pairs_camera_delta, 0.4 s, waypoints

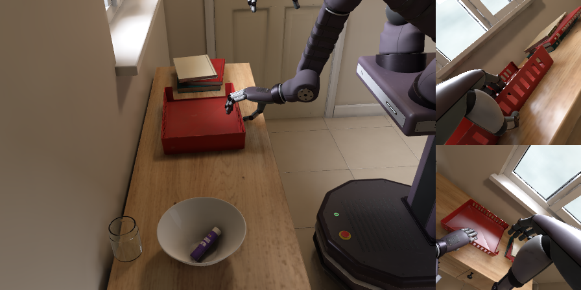R 179 -430 1201, 4 82 57, -100 5 -1, 114, tips 15 -24 137, 21 109 141, 4 109 141, -13 110 136, -28 111 118. L 84 -96 1307, -44 67 59, 81 59 -6, 42, tips 19 -33 138, 23 -90 142, 4 -90 142, -12 -88 137, -27 -93 122. Camera 694, -3 -82 -57

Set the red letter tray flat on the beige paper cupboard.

R: position x=+0 y=+0 z=+0 rotation rx=+0.0 ry=+0.0 rz=+0.1 | L: position x=+1 y=+1 z=+0 grip=+4 thumb thumb_x=-3 thumb_y=+3 thumb_z=+2 index index_x=-2 index_y=-1 index_z=-1 middle middle_x=+0 middle_y=-1 middle_z=-1 ring ring_x=+0 ring_y=-3 ring_z=+0 little little_x=+0 little_y=-1 little_z=+0
